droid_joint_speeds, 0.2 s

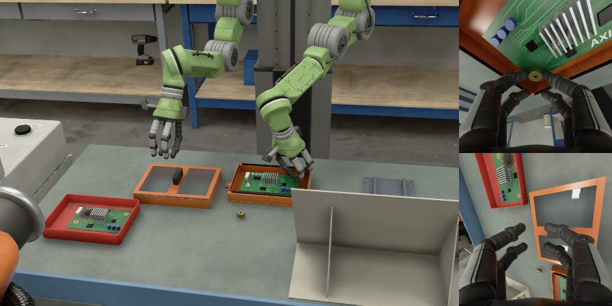R joints 11 -27 64 78 32 -104 -152, 535 -289 137, 46 -10 -88, -88 10 -47, 29, tips 19 -23 147, 18 22 146, -18 22 146, -18 -22 146. L joints -24 -5 81 7 39 -126 118, 432 71 44, -26 22 -94, -64 -76 0, 20, tips 18 18 147, 18 -18 147, -18 -17 147, -18 18 146. Torso joints 798. Base. Camera 1821 212 917, -84 -20 -50, -21 98 -5

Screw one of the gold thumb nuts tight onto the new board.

[0.00, 0.00, 0.00, 0.00, 0.00, 0.00, 0.00, 0.77, 0.000, 0.000, 0.000, 0.000, 0.000, 0.000, 0.000, 0.000, 0.000, 0.000, 0.000, 0.000, 0.00, 0.01, -0.01, 0.00, 0.00, 0.00, 0.00, 0.97, 0.000, 0.001, 0.001, 0.000, -0.003, 0.000, 0.000, -0.002, 0.000, 0.000, 0.006, 0.005, 0.000, 0.000, 0.000, 0.00]
